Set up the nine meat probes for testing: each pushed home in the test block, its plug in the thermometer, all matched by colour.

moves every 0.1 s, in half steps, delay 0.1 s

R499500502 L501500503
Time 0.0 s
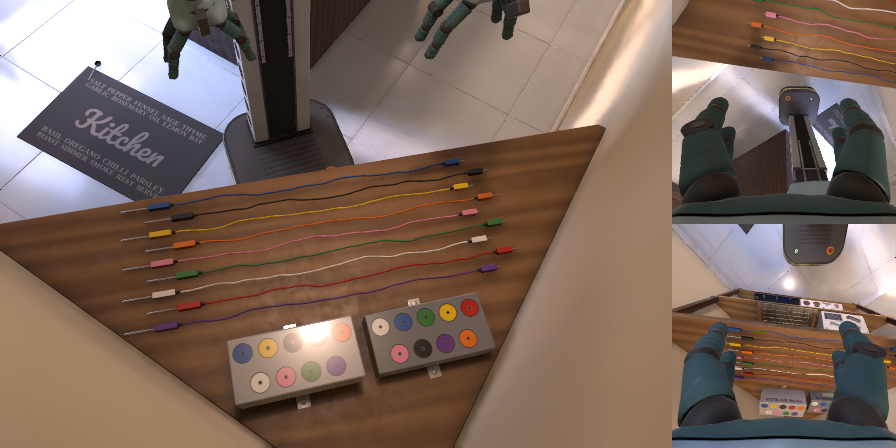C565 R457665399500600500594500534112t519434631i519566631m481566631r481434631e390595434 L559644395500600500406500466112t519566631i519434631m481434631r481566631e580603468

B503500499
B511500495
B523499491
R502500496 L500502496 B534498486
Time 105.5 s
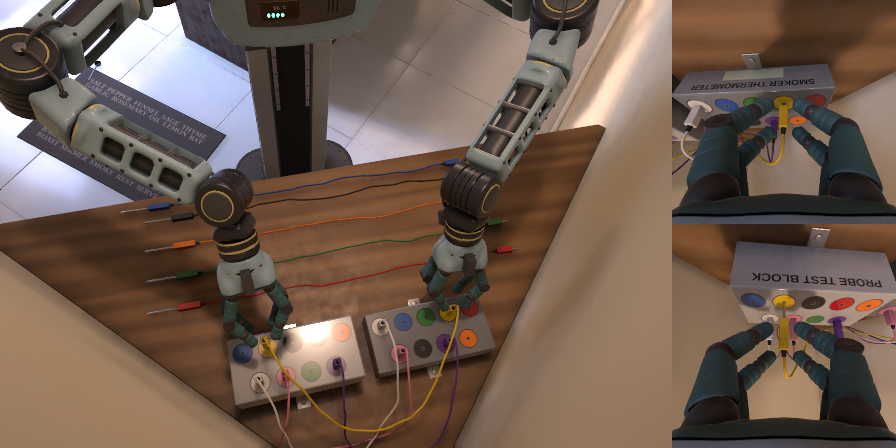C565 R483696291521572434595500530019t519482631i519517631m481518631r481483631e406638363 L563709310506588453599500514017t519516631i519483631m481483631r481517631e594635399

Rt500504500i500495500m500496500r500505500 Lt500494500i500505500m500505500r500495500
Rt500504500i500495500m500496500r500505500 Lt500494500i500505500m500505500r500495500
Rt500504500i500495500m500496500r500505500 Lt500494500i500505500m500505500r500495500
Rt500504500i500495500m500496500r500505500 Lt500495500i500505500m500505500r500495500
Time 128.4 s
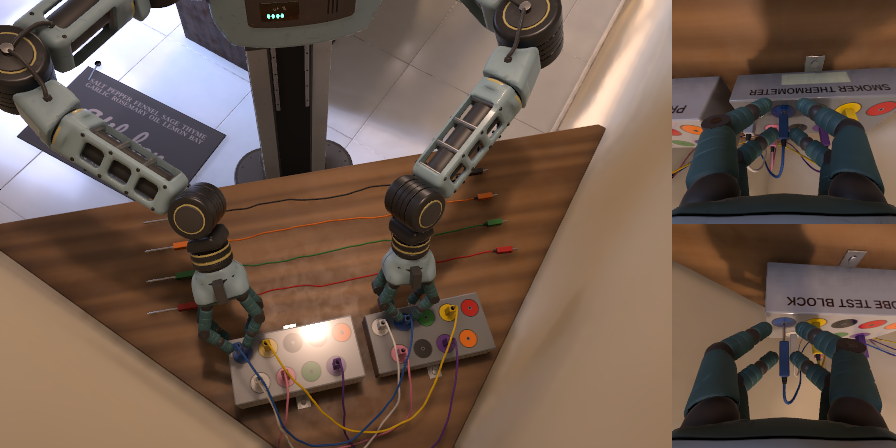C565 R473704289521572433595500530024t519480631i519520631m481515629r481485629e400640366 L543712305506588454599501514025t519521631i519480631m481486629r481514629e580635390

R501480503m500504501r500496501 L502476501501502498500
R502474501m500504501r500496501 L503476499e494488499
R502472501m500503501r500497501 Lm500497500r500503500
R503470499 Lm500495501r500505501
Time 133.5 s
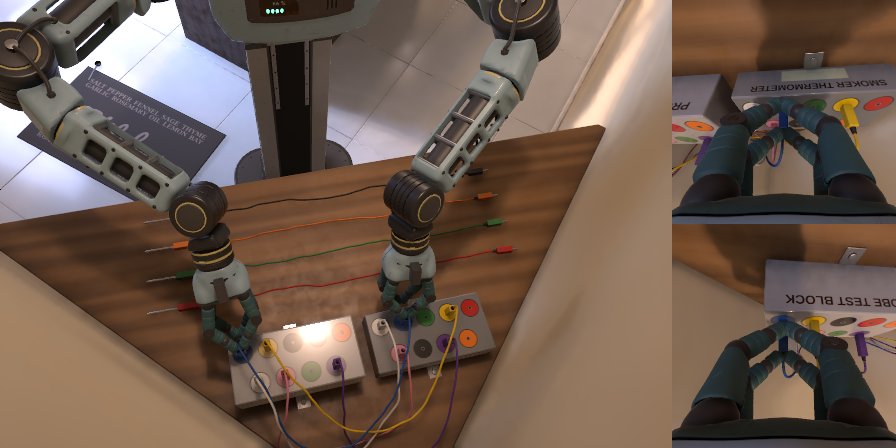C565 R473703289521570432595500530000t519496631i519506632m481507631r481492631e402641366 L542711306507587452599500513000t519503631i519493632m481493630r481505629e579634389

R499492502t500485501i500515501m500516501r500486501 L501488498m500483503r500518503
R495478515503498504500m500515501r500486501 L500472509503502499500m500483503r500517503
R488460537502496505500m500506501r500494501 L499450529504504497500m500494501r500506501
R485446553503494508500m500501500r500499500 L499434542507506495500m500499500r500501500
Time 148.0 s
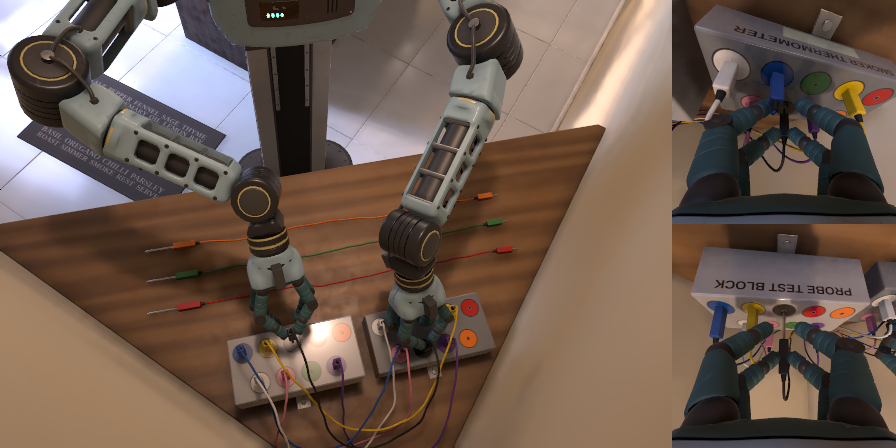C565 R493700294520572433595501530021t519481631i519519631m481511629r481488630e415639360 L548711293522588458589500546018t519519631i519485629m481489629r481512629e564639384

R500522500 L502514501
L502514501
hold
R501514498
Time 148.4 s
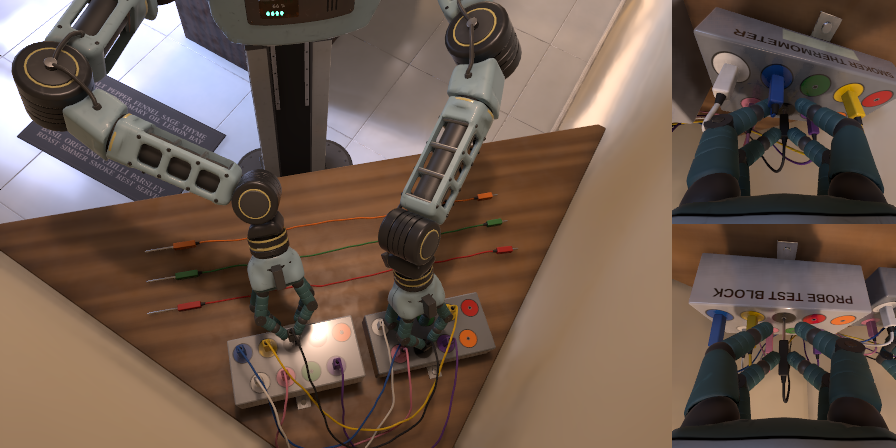C565 R493702294520571432595501530021t519481631i519519631m481511629r481488630e415642360 L548711294522588458589500546017t519519631i519485629m481490629r481512629e564639384

hold
hold
R502506501
hold
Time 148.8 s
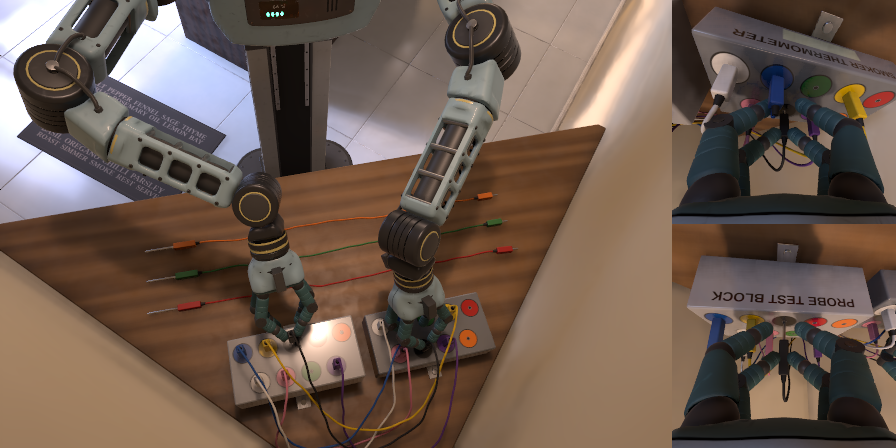C565 R493703294520571433595501530021t519481631i519519631m481511629r481488629e415642360 L548712293522588458589500546016t519519631i519486628m481490629r481512629e564639384

hold
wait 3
Rm500487494r500513494 L502506501t500502500i500492503m500488502r500510502
R500500500m500497499r500503499 L502504501i500490503m500486502r500512502
Rt500498500i500502500m500502500r500499500 L503502499i500489504m500485503r500514502
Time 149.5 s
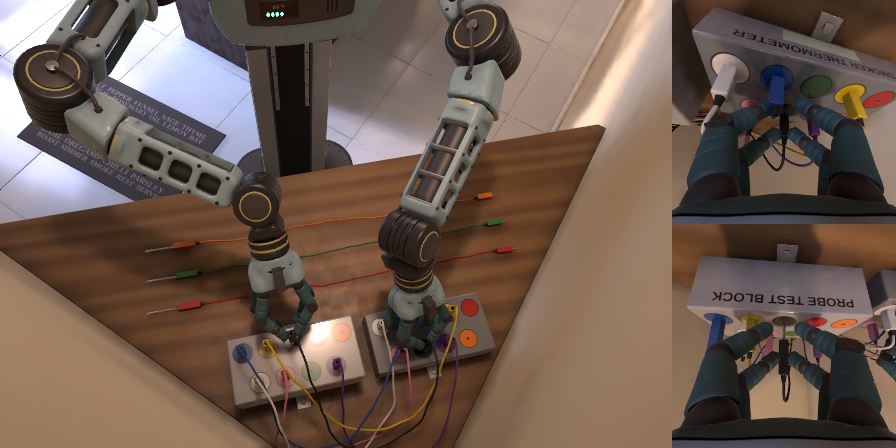C565 R493703294520571433595501530021t519481631i519519631m481511629r481488629e415642360 L548712294522588458589500546017t519519631i519486628m481488629r481512629e564639384

R500498500m500503500r500497500 L503500499i500489504m500493501r500507501
Rr500498500 L500498500i500489504m500498501r500501500
L499498502i500489503r500498500
R502490501m500503500r500497500 L502488501498498499500i500490503m500501500
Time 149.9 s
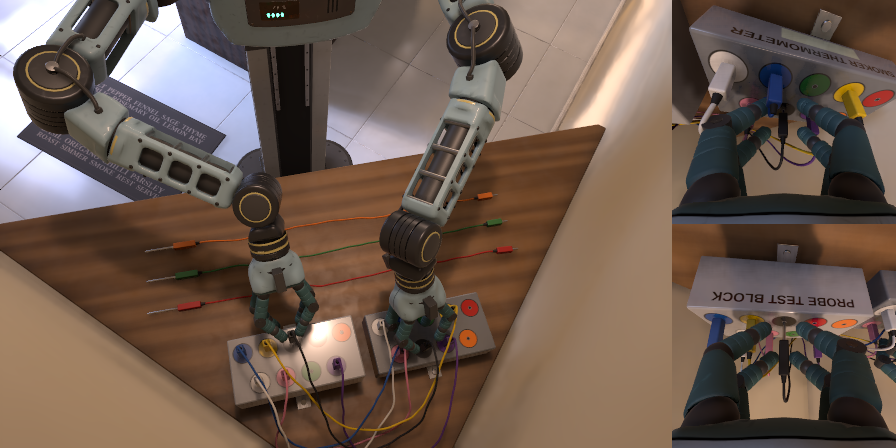C565 R493703294520572433595501530025t519480631i519520631m481514629r481486630e415642360 L549711293522588458589499545023t519521631i519481630m481477631r481524631e564639384

R502480501501500498500m500505501r500495501 L503480499r500498500
R500472500m500505502r500495501 L503480499
R500470500m500504502r500496501 Lm500501500
R499470502m500503501 Li500504499
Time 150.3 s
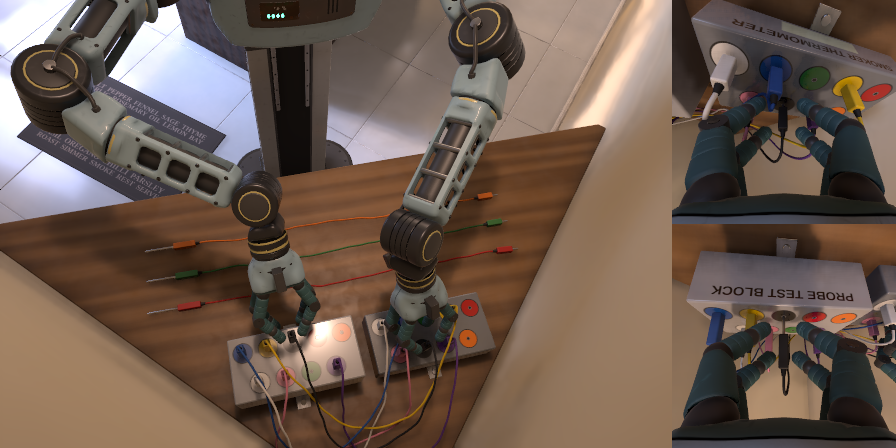C565 R493701293521572434595501530025t519479631i519521631m481518630r481482630e414641360 L549709293522588458589499546032t519521631i519473633m481478631r481521631e564638384

R502472501 Li500506498
R502480501501500498500 Li500506498
Rm500501500 Li500504499
hold
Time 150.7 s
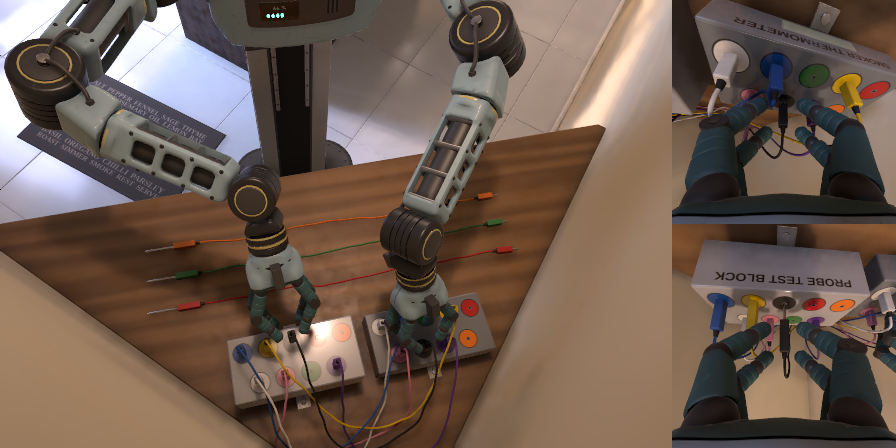C565 R493697293521572434595500530025t519479631i519521631m481520631r481480631e414639360 L549708293523588458589499546028t519521631i519477632m481479631r481521631e564637384

Rr500499500
hold
Rt500505500i500495500m500495500r500504500 Lt500496500i500506500m500505500r500495500
hold
Rt500505500m500495500 Lt500496500i500506500m500505500r500495500
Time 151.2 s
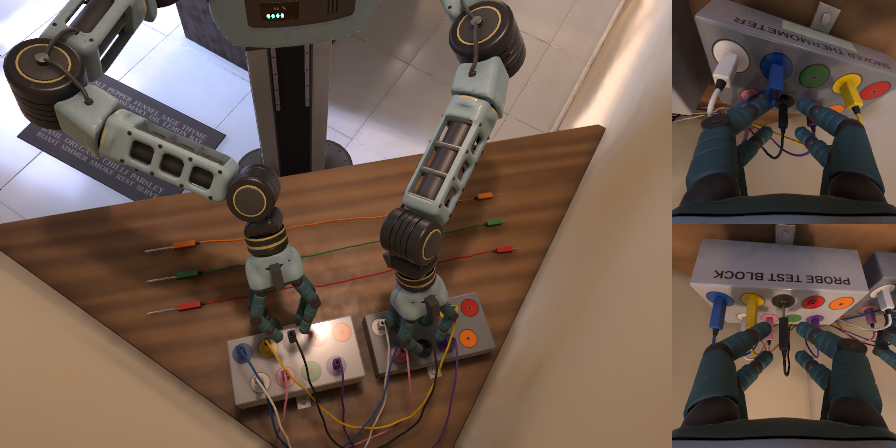C565 R493696293521572434595499530023t519480631i519520631m481520631r481480631e414639360 L549709293523588458589499546024t519520631i519480631m481480631r481520631e564637384

Rt500505500i500495500m500495500r500504500 Lt500496500i500506500m500505500r500495500
Rt500505500i500495500m500495500r500504500 Lt500496500i500506500m500505500r500495500
Rt500505500i500495500m500495500r500504500 Lt500496500i500506499m500505500r500495500
Rt500505500i500495500m500495500r500504500 Lt500496500i500506499m500505500r500495500
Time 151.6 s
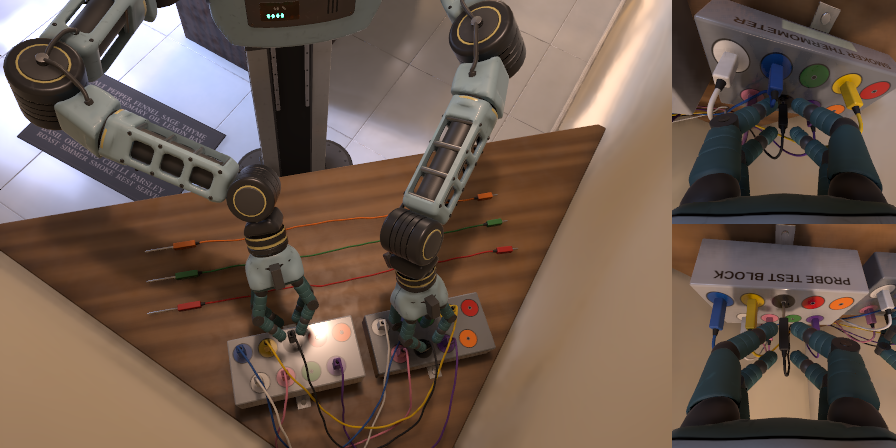C565 R493696293521572434595499530010t519487631i519514631m481514631r481485631e414639360 L549709293523588458589499546012t519515631i519487632m481486631r481514631e564637384

Rt500505500i500495500m500495500r500504500 Lt500496500i500506500m500505500r500495500
Rt500505500i500495500m500495500r500504500 Lt500496500i500505500m500505500r500495500
Rt500504500i500495500m500495500r500504500 Lt500496500i500505500m500505500r500495500
Rt500505500i500495500m500500499r500505500 Lt500496500i500506499m500500499r500500499
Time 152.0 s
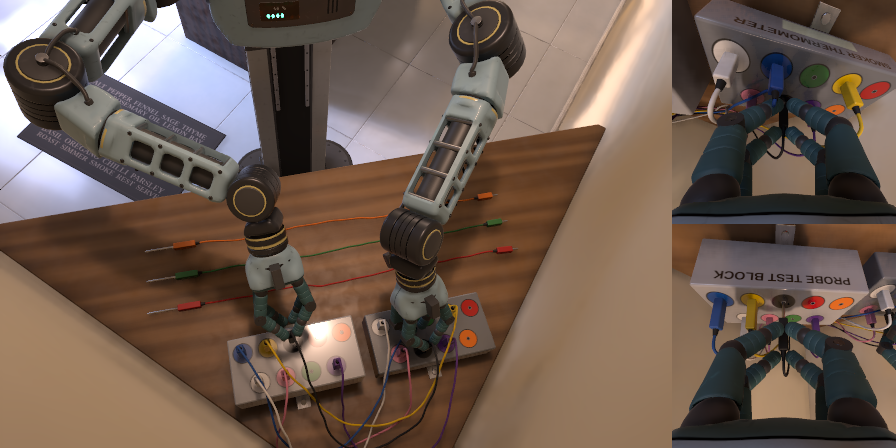C565 R493696293521572434595499530000t519493631i519508631m481509631r481489631e414639360 L549709293523588458589499546001t519510631i519492632m481490632r481509631e564637384

Rt500506500i500494500m500500499r500499500 Lt500496500i500506499m500500499r500500499
Ri500493499 Lt500495500i500506499
Rt500504498i500494498m500495499r500504499 Lt500494500
Rt500510494i500484492m500486494r500515494 Lt500493500
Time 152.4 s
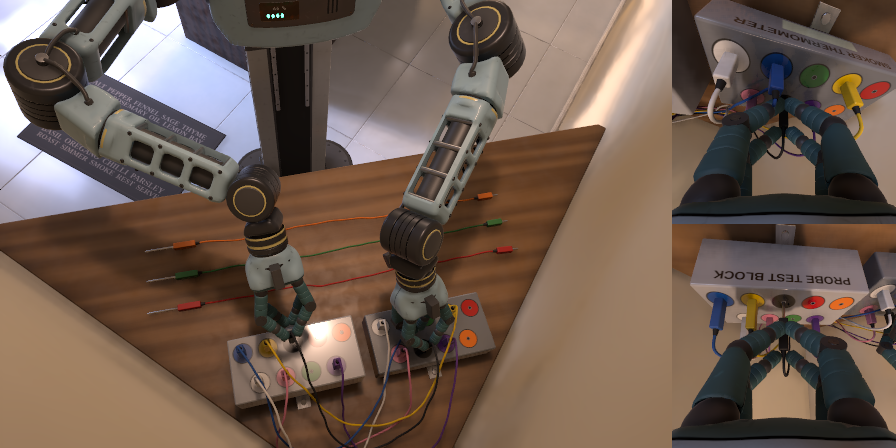C565 R493696293521572434595499530000t519495633i519508633m481509631r481489631e414639360 L549709293523588458589499546000t519507632i519494633m481490631r481510631e564637384

Rt500517490i500474485m500476488r500525488 Lt500495497i500509496m500506498r500494498
Rt500522486i500467478m500470481r500531481 Lt500488493i500520490m500517493r500484493
Ri500468478 Lt500482489i500530482m500526486r500474486
Rt500521487 L501494503t500478487i500535476m500531481r500470481
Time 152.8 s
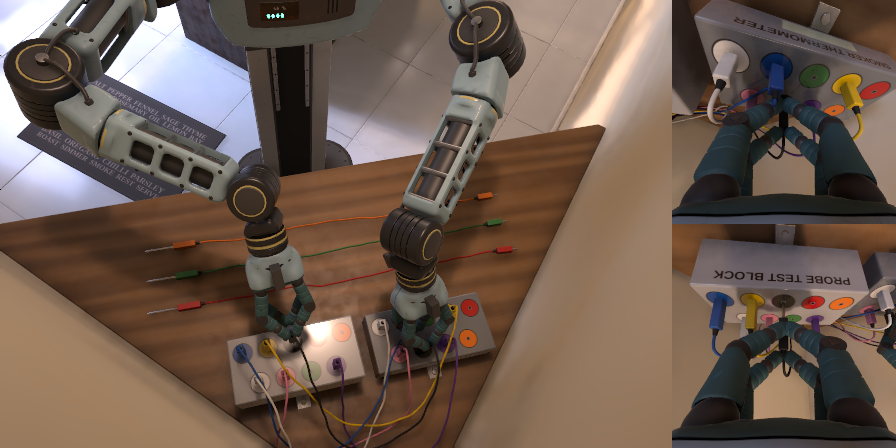C565 R493696293521572434595499530000t519497631i519507633m481507631r481492631e414639360 L549709293523588458589499546000t519505632i519494633m481492631r481508631e564637384

L501492503m500530481
Lr500470481
L500492504
hold
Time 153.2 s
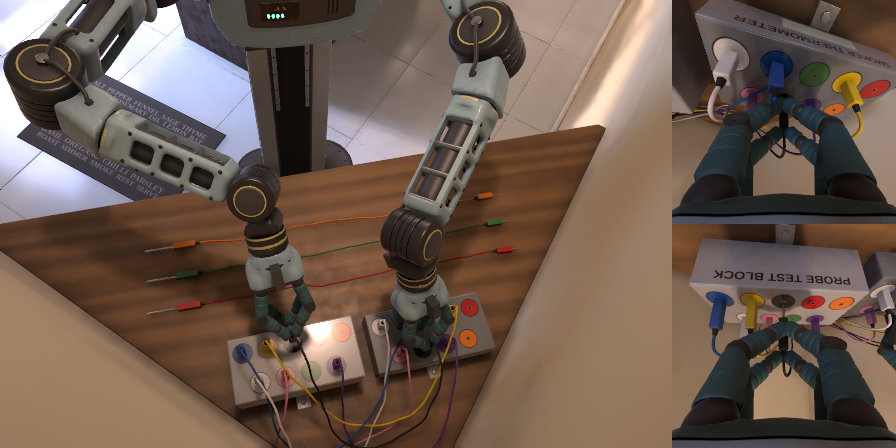C565 R494696293521572434595499530000t519497631i519507632m481507631r481492631e414639360 L549708293523588458589499546000t519504631i519495633m481492631r481508631e564637384

hold
hold
hold
hold
